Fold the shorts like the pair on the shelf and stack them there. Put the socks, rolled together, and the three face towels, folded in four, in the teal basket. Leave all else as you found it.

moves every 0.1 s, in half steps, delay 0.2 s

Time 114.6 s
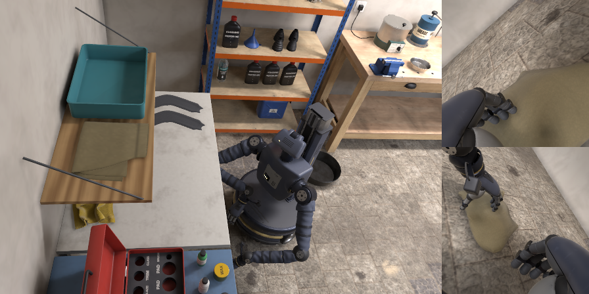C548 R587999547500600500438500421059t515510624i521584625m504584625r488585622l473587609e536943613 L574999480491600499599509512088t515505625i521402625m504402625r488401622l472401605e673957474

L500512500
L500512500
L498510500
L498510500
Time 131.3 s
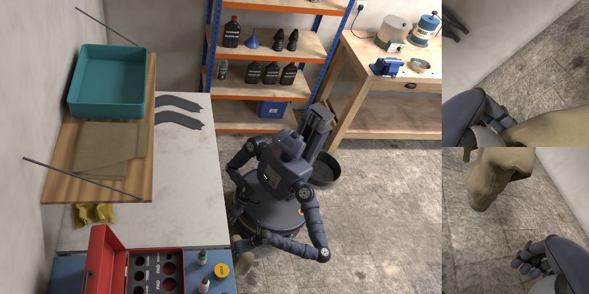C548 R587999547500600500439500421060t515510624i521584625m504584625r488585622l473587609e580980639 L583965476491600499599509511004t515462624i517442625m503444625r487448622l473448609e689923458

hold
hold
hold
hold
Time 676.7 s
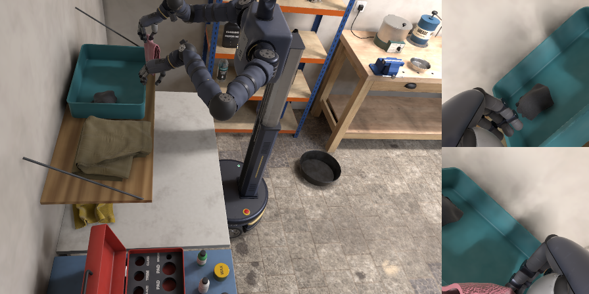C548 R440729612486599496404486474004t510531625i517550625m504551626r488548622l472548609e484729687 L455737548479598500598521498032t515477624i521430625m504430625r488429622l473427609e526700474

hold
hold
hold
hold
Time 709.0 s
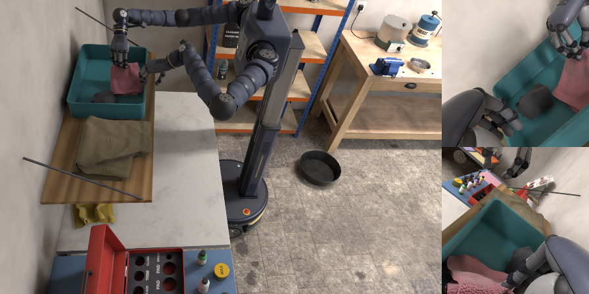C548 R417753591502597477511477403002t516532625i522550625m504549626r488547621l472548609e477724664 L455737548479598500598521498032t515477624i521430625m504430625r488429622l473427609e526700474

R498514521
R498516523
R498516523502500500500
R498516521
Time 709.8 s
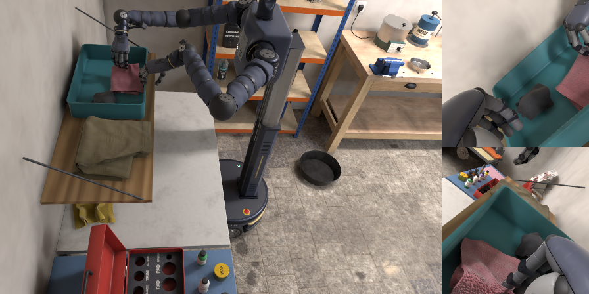C548 R416760600502598479511479403002t516532625i522550625m504549626r488547621l472548609e479727668 L455737548479598501598521498032t515477624i521430625m504430625r488429622l473427609e526700474

R498514521
R498514521504500501500
R498516523504500501500
R498514523506500501500
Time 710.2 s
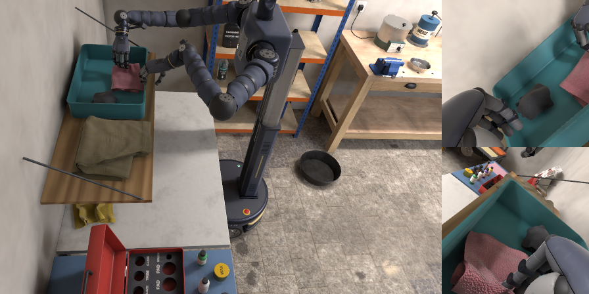C548 R416763605502598482512481402002t516532625i522549625m504549626r488547621l472548609e479728670 L455737548479598500598521498032t515477624i521430625m504430625r488429622l473427609e526700474

R498514523506500501500
R498514521506500501500
R500516520506500501500
R499516518
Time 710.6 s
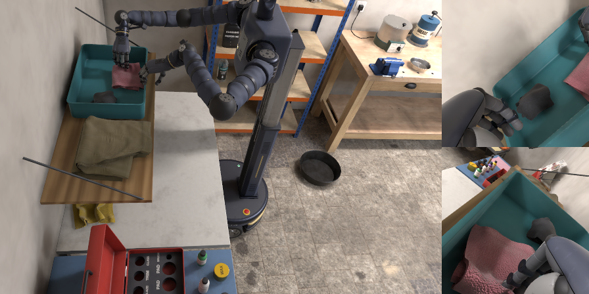C548 R415766610501599486512486402002t516532625i522549625m504549626r488547621l472548609e479728671 L455737548479598500598521498032t515477624i521430625m504430625r488429622l473427609e526700474

R499512514504500499500
R498506511504500499500
R499502504
hold
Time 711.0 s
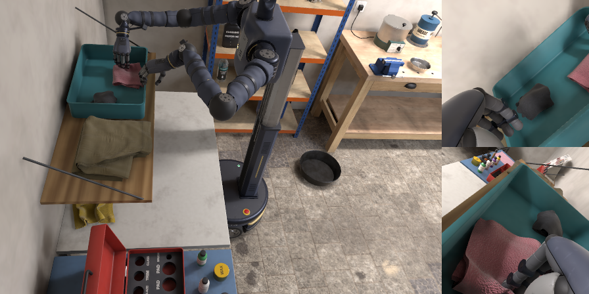C548 R415769614501599489511489401002t516532625i522549625m504549626r488547621l472548609e480728672 L455737548479598500598521498032t515477624i521430625m504430625r488429622l473427609e526700474

hold
R502494498
R503486495502500502500
R503474493504500501500
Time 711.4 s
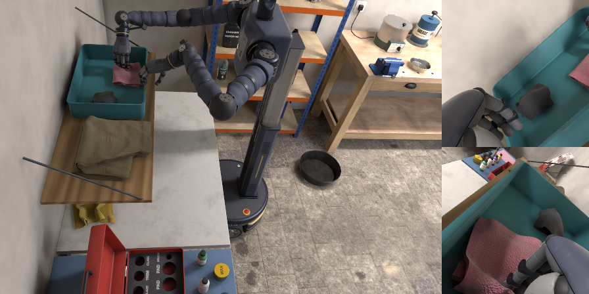C548 R415769614501599490511489401002t516532625i522549625m504549626r488547621l472548609e480728672 L455737548479598500598521498032t515477624i521430625m504430625r488429622l473427609e526700474

R504464491506500501500
R504458491508500501500e492474503
R504458491508500501500
R503458493506500501500
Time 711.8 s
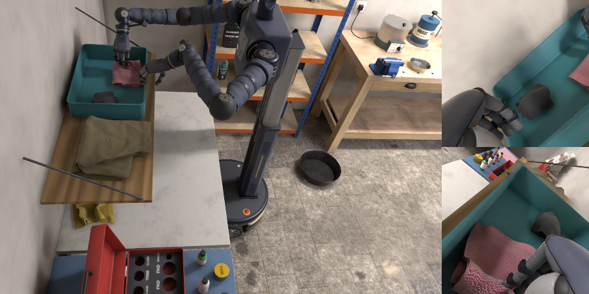C548 R415762612501600494511494401002t516532625i522549625m504549626r488547621l472548609e479725673 L455737548479598500598521498032t515477624i521430625m504430625r488429622l473427609e526700474

R503458495504500501500
R502458498504500501500
R502458498506500501500
R502458498506498499500
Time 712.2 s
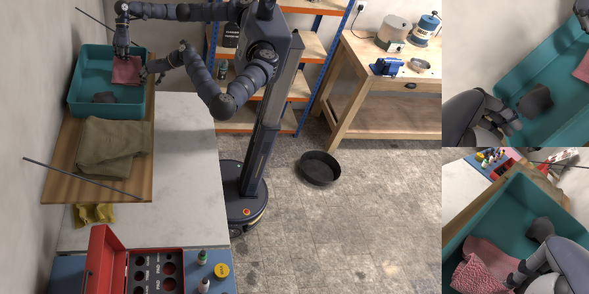C548 R416754611500600498511498401002t516532625i522549625m504549626r488547621l472548609e477720672 L455737548479598500598521498032t515477624i521430625m504430625r488429622l473427609e526700474

R500458500504498499500
R501456504504500501500
R501456506504500501500
R499454508504500499500
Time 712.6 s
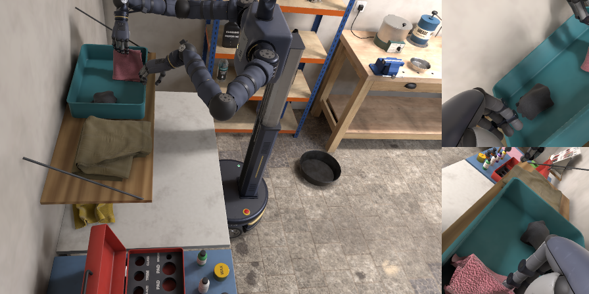C548 R416745611499600502512502401002t516532625i522549625m504549626r488547621l472548609e476715671 L455737548479598501598521498032t515477624i521430625m504430625r488429622l473427609e526700474

R500454510504500499500
R500456512
R498460513504500501500
R499462514
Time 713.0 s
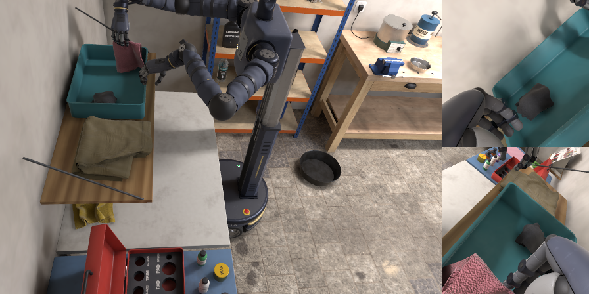C548 R416735614499600504512504401002t516532625i522549625m504549625r488547621l472548609e475709671 L455737548479598500598521498032t515477624i521430625m504430625r488429622l473427609e526700474

R499464514504500499500
R499470518504500499500
R499472518504500501500
R498474525504500501500
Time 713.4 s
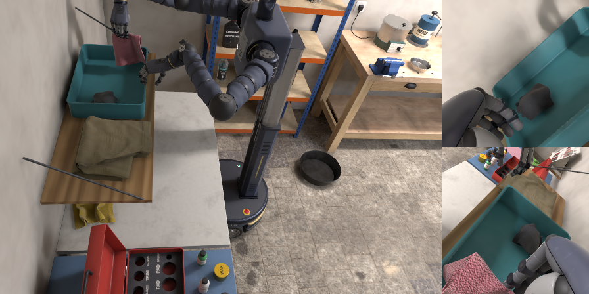C548 R415727617499600507512507401002t516532625i522549625m504549625r488547621l472548609e474704670 L455737548479598500598521498032t515477624i521430625m504430625r488429622l473427609e526700474

R497476531e500476512
R497478537504500499500
R495478540504500501500
R495480541504500501500
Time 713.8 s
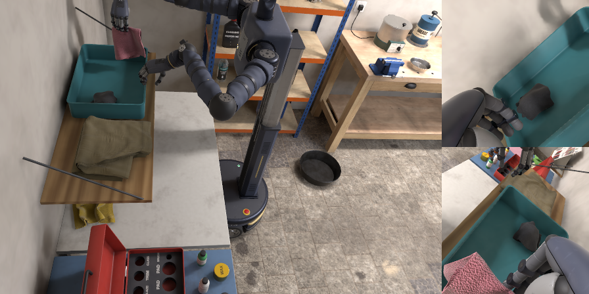C548 R415722623499600509512509401002t516532625i522549625m504549625r488547621l472548609e475700673 L455737548479598501598521498032t515477624i521430625m504430625r488429622l473427609e526699474

R496482543504500499500
R495488541506500499500
R495492540506500501500
R497500539506500501500
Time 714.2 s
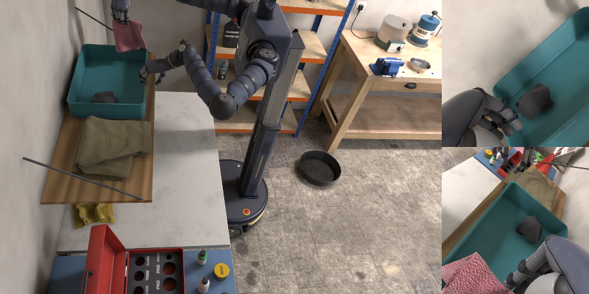C548 R413719632499599512512512401002t516532625i522549625m504549625r488547621l472548609e475697675 L455737548479598500598521498032t515477624i521430625m504430625r488429622l473427609e526699474

R497508539506500501500
R497518539506500501500
R497526537506500501500
R497530529506500501500
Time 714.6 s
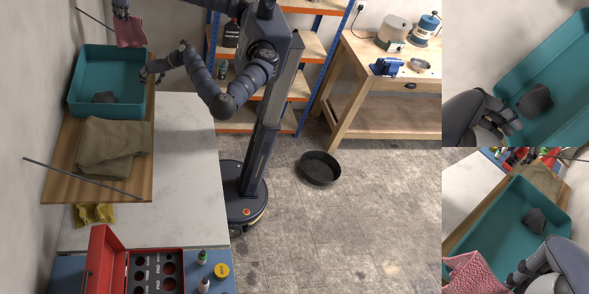C548 R412720641498599517511517402002t516532625i522549625m504549625r488547621l472548609e476697678 L455737548479598501598521498032t515477624i521430625m504430625r488429622l473427609e526699474

R497532519508500501500
R499536506508500501500
R500540498508500501500
R501542494511500502500
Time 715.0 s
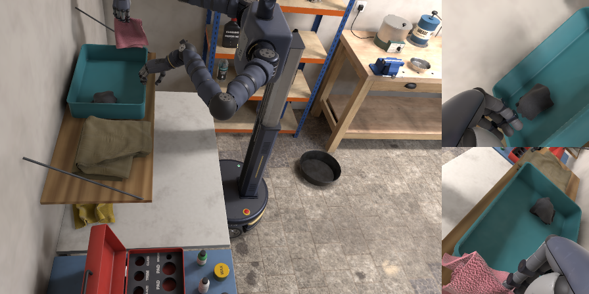C548 R412727646497598522511522403002t516531626i522549625m504549625r488547621l472548609e477700681 L455737548479598500598521498032t515477624i521430625m504430625r488429622l473427609e526699474

R501544494513500502500
R503540491513500502500
R502534489513500502500e500508498
R502528487514500501500
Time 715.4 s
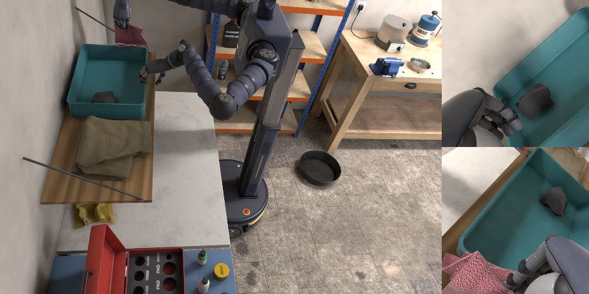C548 R412736645496595530511530405002t516531626i522548625m504548625r488547621l472548609e477705681 L455737548479598500598521498032t515477624i521430625m504430625r488429622l473427609e526699474

R501522484517500503500
R504522479521498502500
R504522477523500502500
R504520475523500502500
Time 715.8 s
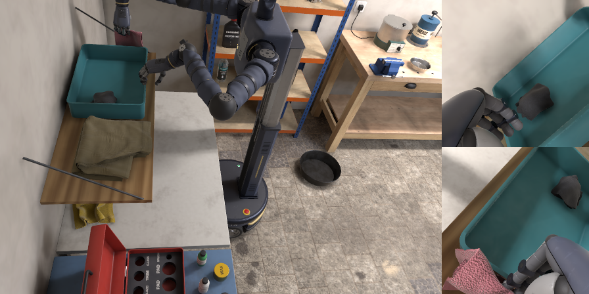C548 R412742642495591541511542410002t516531626i522548625m504548625r488547621l472548609e476705678 L455737548479598500598521498032t515477624i521430625m504430625r488429622l473427609e526699474

R503518473521500502500
R503516473519500503500
R504514475519500503500
R504514475519500503500
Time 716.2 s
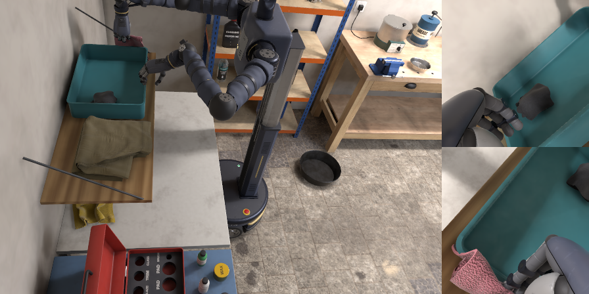C548 R413746637494583555510555417002t516531626i522548625m504548625r488547621l472548609e475706671 L455737548479598500598521498032t515477624i521430625m504430625r488429622l473427609e526699474

R504514475517500503500
R504512475516500501500
R503512473516500501500
R503512471514500501500
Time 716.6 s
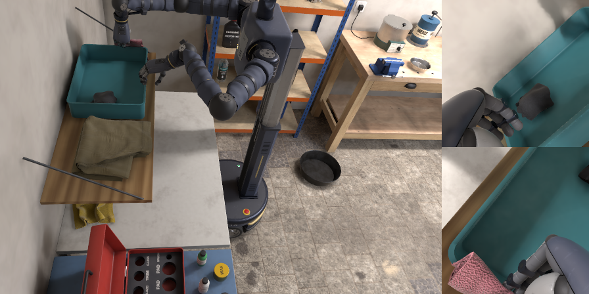C548 R413749632492575565509566425002t516531626i522548625m504548625r488547621l472548609e474706664 L455737548479598500598521498032t515477624i521430625m504430625r488429622l473427609e526699474

R503510471513500504500
R505508471513500502500
R505508473513500502500
R504504479511500502500
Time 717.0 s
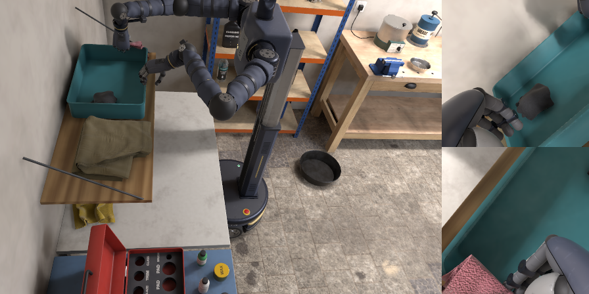C548 R414751626491568573508573432002t516531626i522548625m504548625r488547621l472548609e473706655 L455737548479598500598521498032t515477624i521430625m504430625r488429622l473427609e526699474

R502502487506500501500
R501500494
hold
hold
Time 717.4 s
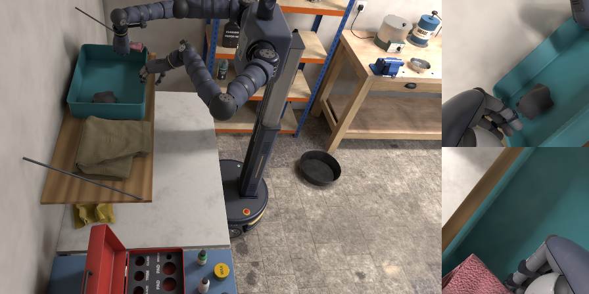C548 R415751623491564576507577436002t516531626i522548625m504548625r488547621l472548609e474706651 L455737548479598501598521498032t515477624i521430625m504430625r488429622l473427609e526699474

hold
hold
hold
R500500500
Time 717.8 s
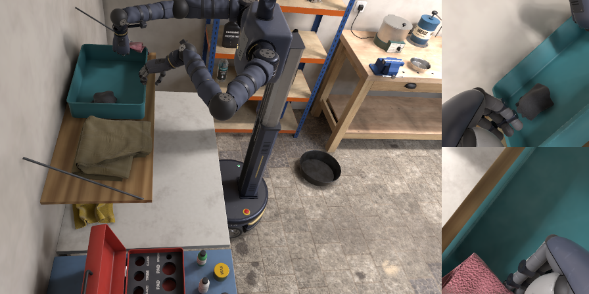C548 R415751623491565576507576436002t516531626i522548625m504548625r488547621l472548609e474706651 L455737548479598500598521498032t515477624i521430625m504430625r488429622l473427609e526699474

hold
hold
hold
hold
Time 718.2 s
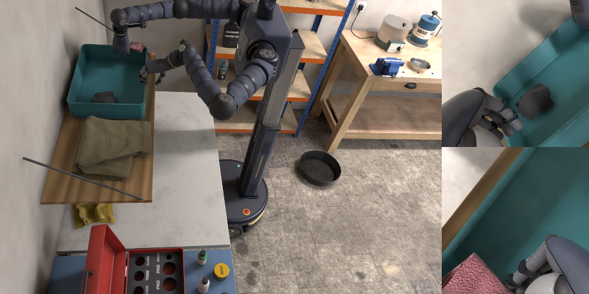C548 R414751623491565576507576436002t516531626i522548625m504548625r488547621l472548609e474706651 L455737548479598500598521498032t515477624i521430625m504430625r488429622l473427609e526699474

hold
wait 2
R502500498
R501500494
R501502486
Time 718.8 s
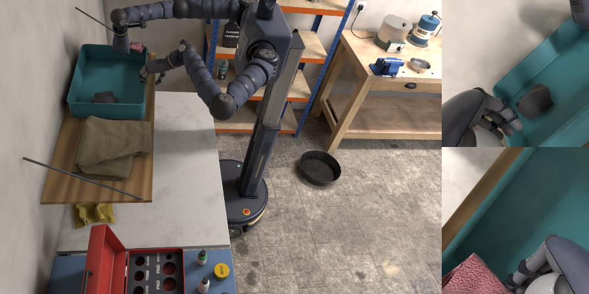C548 R414751623491565576507576436002t516531626i522548625m504548625r488547621l472548609e474706651 L455737548479598500598521498032t515477624i521430625m504430625r488429622l473427609e526699474

R501504482
R502504479
R502506479
R502506479
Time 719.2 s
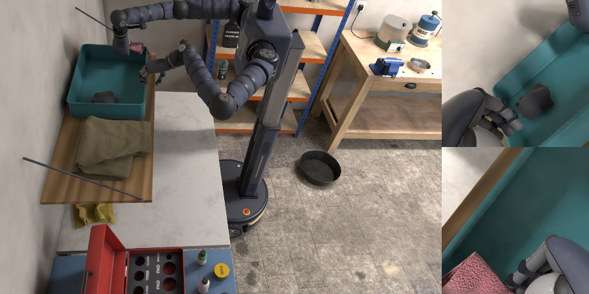C548 R415752620491565576507576436002t516531626i522548625m504548625r488547621l472548609e474706647 L455737548479598500598521498032t515477624i521430625m504430625r488429622l473427609e526699474

R503506481
R503506481
R503508481502498500500e504494479
R503508481e504492479
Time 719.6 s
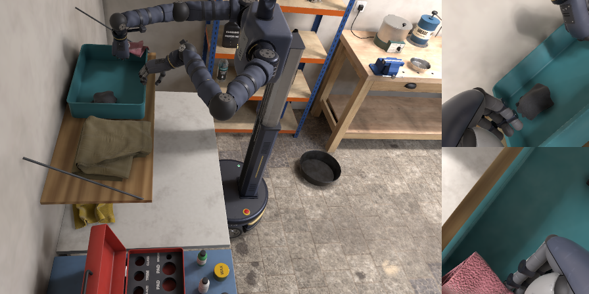C548 R415753615491565576507576436002t516531626i522548625m504548625r488547621l472548609e475706643 L455737548479598500598521498032t515477624i521430625m504430625r488429622l473427609e526699474

R503508481500500500500e502490479
R503508481e505498483
R501508486498500500500
R503512483496500499500
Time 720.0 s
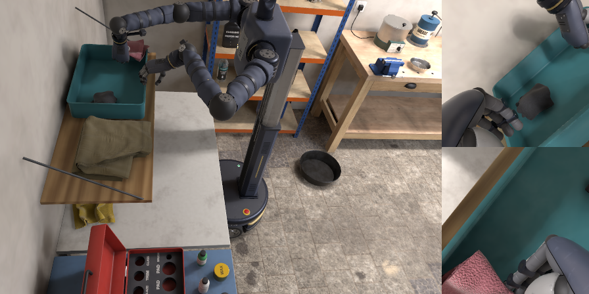C548 R416755612491564576508577436002t516531626i522548625m504548625r488547621l472548609e476704638 L455737548479598500598521498032t515477624i521430625m504430625r488429622l473427609e526700474

R501512486496500499500
R501512486496500501500
R501512486494500501500
R503512485
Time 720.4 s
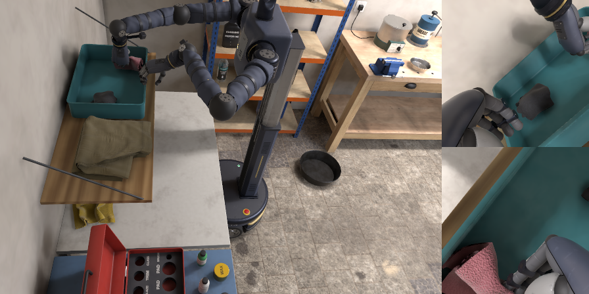C548 R416758608491566574508575434002t516531626i522548625m504548625r488547621l472548609e476706636 L455737548479598500598521498032t515477624i521430625m504430625r488429622l473427609e526700474

R503514485496500499500
R501514486496500499500
R501514486496500499500
R501514486496500501500
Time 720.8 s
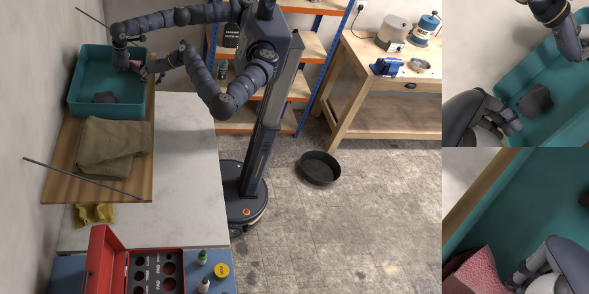C548 R416761605491569572508572432002t516531626i522548625m504548625r488547621l472548609e477707633 L455737548479598500598521498032t515477624i521430625m504430625r488429622l473427609e526700474

R502514487496500501500
R502514489496500501500
R502514489496500499500
R502516487496500499500
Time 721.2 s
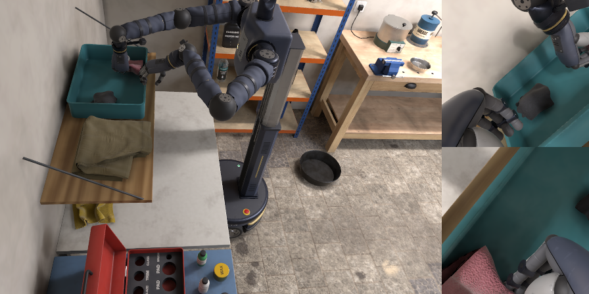C548 R417764602492571570508570429002t516531626i522548625m504548625r488547621l472548609e478708631 L455737548479598501598521498032t515477624i521430625m504430625r488429622l473427609e526700474

R502516487
R502516487496500501500
R502516489
R501512494
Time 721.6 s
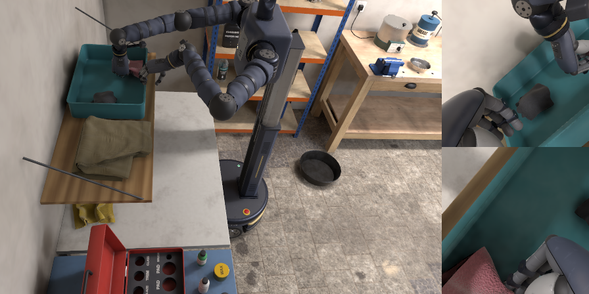C548 R417767599492573568508569428002t516531626i522548625m504548625r488547621l472548609e479710628 L455737548479598500598521498032t515477624i521430625m504430625r488429622l473427609e526700474

R501506496498500500500
R500502498
hold
hold
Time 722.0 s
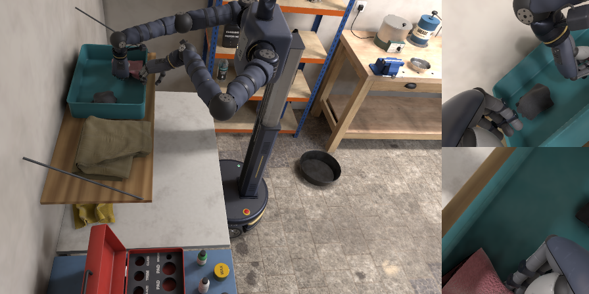C548 R417770598492574567508567426002t516531626i522548625m504548625r488547621l472548609e479711627 L455737548479598500598521498032t515477624i521430625m504430625r488429622l473427609e526700474

hold
R500502500
R502504500498500498500
R502508498496498499500
R502510498496500499500
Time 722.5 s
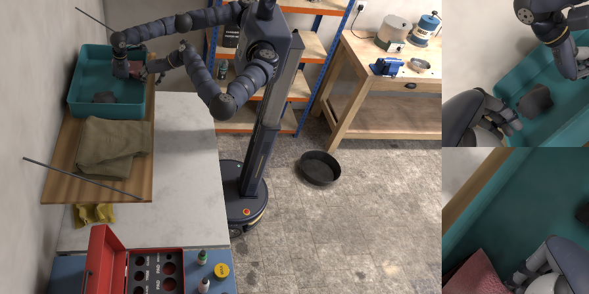C548 R417770597492574566508567426002t516531626i522548625m504548625r488547621l472548609e480711627 L455737548479598500598521498032t515477624i521430625m504430625r488429622l473427609e526700474

R502508498496500499500
R502506498
hold
hold
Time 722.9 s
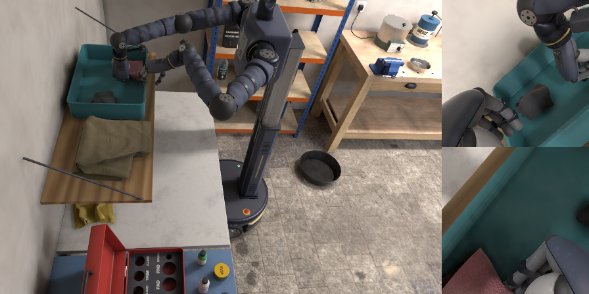C548 R417772597492576564509564424002t516531626i522548625m504548625r488547621l472548609e479712628 L455737548479598500598521498032t515477624i521430625m504430625r488429622l473427609e526700474

hold
hold
R500498502
R499496504t501523492i498491496m501497498r499503501l500503500
R499496506t500510496i499504500m500507499r499511501l499511501
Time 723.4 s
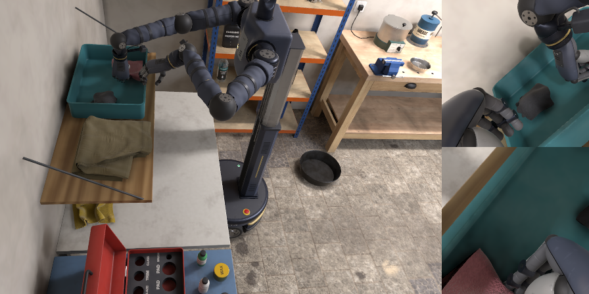C548 R417772597492576564509564424002t516531626i522548625m504548625r488547621l472548609e479712628 L455737548479598501598521498032t515477624i521430625m504430625r488429622l473427609e526700474

R499496506t499498499i500516501m500511499r500516501l499518501
R499496506t500495499i500517501m500517500r500519501l500519500
R499494506t500493499i500518499m500516500r501511499l501512499
R501494506t500495500i500510499m500509501
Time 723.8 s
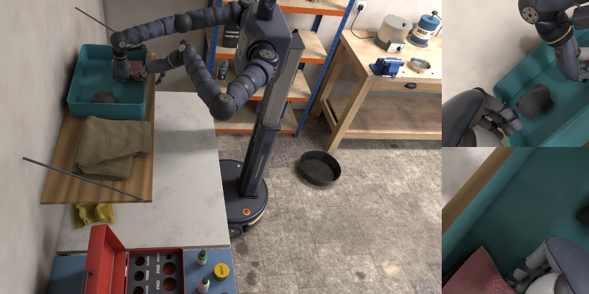C548 R417771598492576564509564424014t515530624i521560626m504559625r487562623l471565610e479712630 L455737548479598501598521498032t515477624i521430625m504430625r488429622l473427609e526700474

R501496504t500498500i500503499m500502500r500501499
R500498502
Rt500501500i500498500m500499500
hold
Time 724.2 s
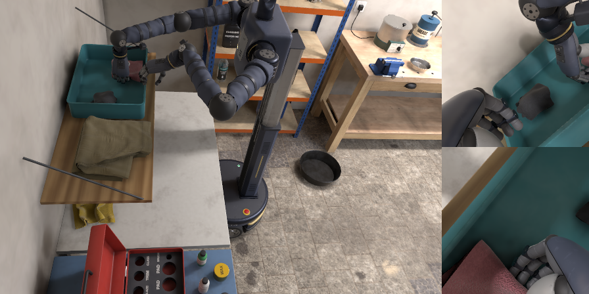C548 R417770599492576564509564424027t515526624i521568625m504568625r487568621l472570609e478712632 L455737548479598500598521498032t515477624i521430625m504430625r488429622l473427609e526700474

hold
R502500498498500500500
R501500494
R502498487494500499500
R503496481491500497500
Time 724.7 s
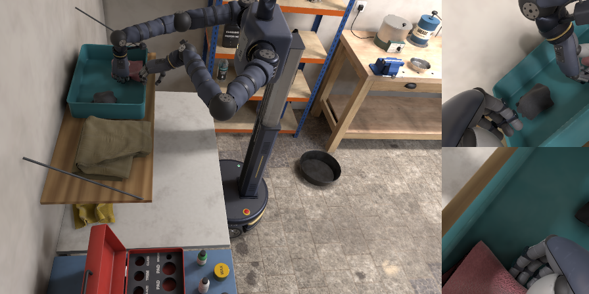C548 R417770598492577563509564424026t515526624i521567625m504568625r487568622l472570609e478712632 L455737548479598500598521498032t515477624i521430625m504430625r488429622l473427609e526700474

R502496479489500498500
R502496479488500500500
R503496481488502500500
R503496483487502498500e497494509
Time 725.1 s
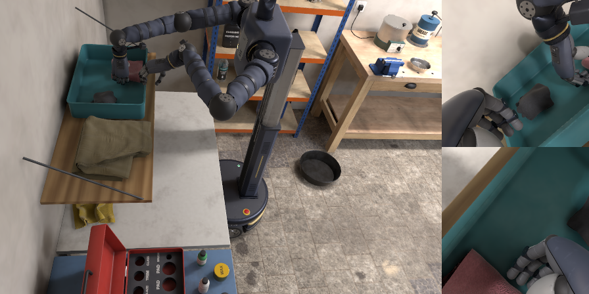C548 R418770593493582557510558419026t515526624i521567625m504568625r487568622l472570609e478711631 L455737547479598501598521498032t515477624i521430625m504430625r488429622l473427609e526700474

R503494483487500498500e498494511
R501492484486500499500e494494511
R503490481484500499500e494498513
R500484480484500499500e494492511
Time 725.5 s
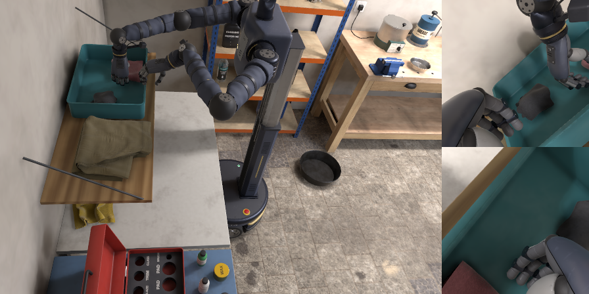C548 R418769589495587549510550414026t515526624i521567625m504568625r487568622l472570609e477710633 L455737548479598500598521498032t515477624i521430625m504430625r488429622l473427609e526700474

R501482482481500497500
R501480486481500497500
R502476489481500497500
R503478493484500499500e492492534
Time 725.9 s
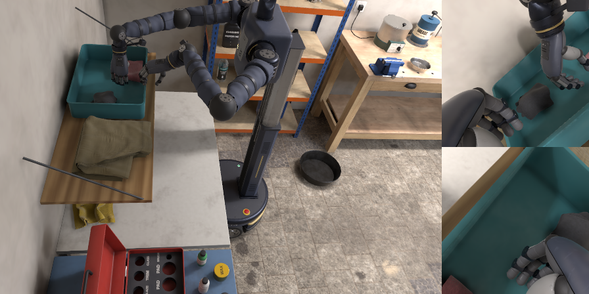C548 R419765585496593537511538408026t515526624i521567625m504568625r487568622l472570609e476710637 L455737548479598501598521498032t515477624i521430625m504430625r488429622l473427609e526700474

R502476500484502499500
R502474502484504499500
R503474504486506499500
R503472506486508499500
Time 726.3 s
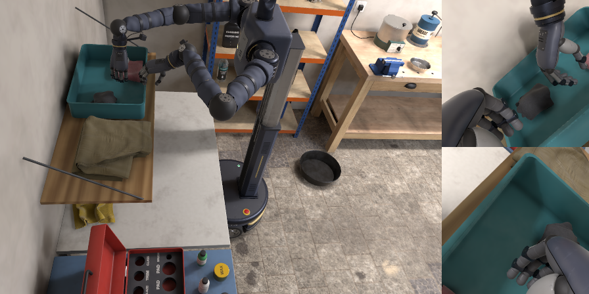C548 R419760584497597526510526404026t515526624i521567625m504568625r487568622l472570609e475709645 L455737548479598501598521498032t515477624i521430625m504430625r488429622l473427609e526700474

R503470508486510499500e496494545
R504468509486512499500
R504466509488514500500
R504466511488514500500
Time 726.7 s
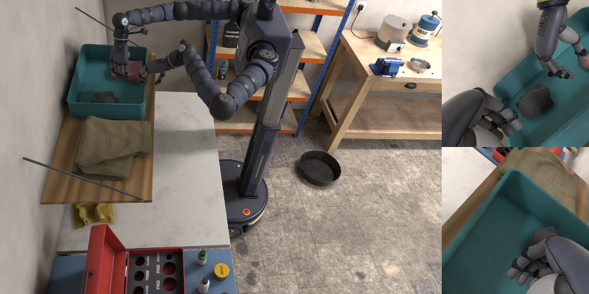C548 R420754585499599516503516401026t515526624i521567625m504568625r487568622l472570609e474708654 L455737548479598501598521498032t515477624i521430625m504430625r488429622l473427609e526699474

R502474510490512500500
R501484508494508499500
hold
hold
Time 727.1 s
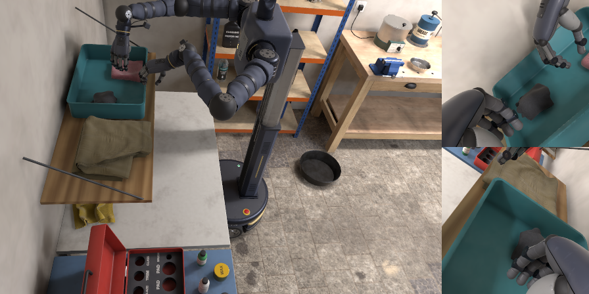C548 R420748586500600509494509401026t515526624i521567625m504568625r487568622l472570609e474708661 L455737548479598500598521498032t515477624i521430625m504430625r488429622l473427609e526700474

hold
R501496506500504500500
R501490514500510500500
R501482528500520500500
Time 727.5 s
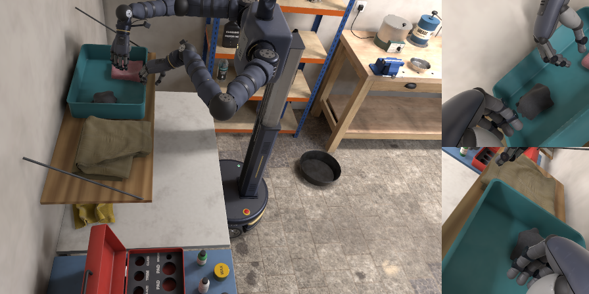C548 R420748587501600509493509401026t515526624i521567625m504568625r487568622l472570609e474708662 L455737547479598501598521498032t515477624i521430625m504430625r488429622l473427609e526699474

R503476538500528500500
R505474542500532500500
R505476542502532498500e507478550
R505478540502532498500
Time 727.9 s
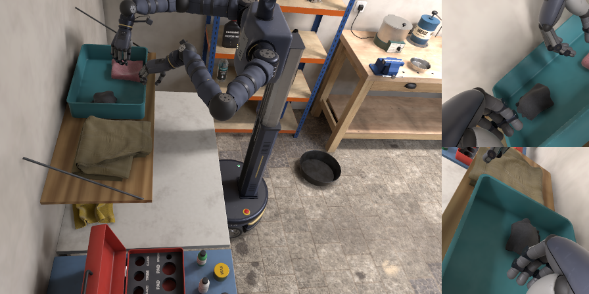C548 R421744594502600508475509404026t515526624i521567625m504568625r487568622l472570609e475706672 L455737548479598501598521498032t515477624i521430625m504430625r488429622l473427609e526699474

R507478539502532500500
R507482539502532500500
R507486539502532500500
R509488539502532498500
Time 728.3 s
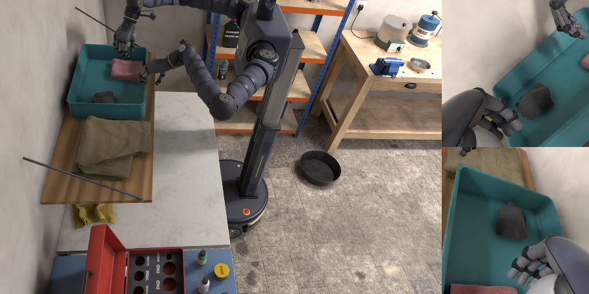C548 R422739602505599509453510412026t515526624i521567625m504568625r487568622l472570609e477702682 L455737548479598501598521498032t515477624i521430625m504430625r488429622l473427609e526700474

R511488541502532498500
R511490539502530498500
R513490538502530498500
R515490538502532498500
